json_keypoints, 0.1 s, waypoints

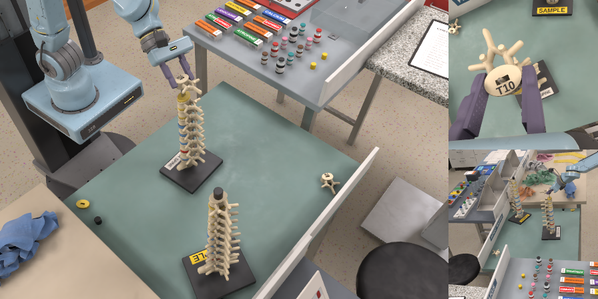R 576 -14 347, 73 -23 -64, -29 -96 0, 35. Base. Camera 1070 -514 967, -35 51 -78, 81 59 2
{"arm": {"points": [488.2, 13.3, 423.7, 584.2, 12.2, 346.7, 568.2, -40.2, 346.9]}, "base": [0.0, 0.0, 0.000]}

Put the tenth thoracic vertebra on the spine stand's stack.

{"arm": {"points": [488.5, 13.4, 391.9, 579.4, -4.3, 315.0, 573.5, -23.5, 315.1]}, "base": [0.1, 0.9, 0.001]}
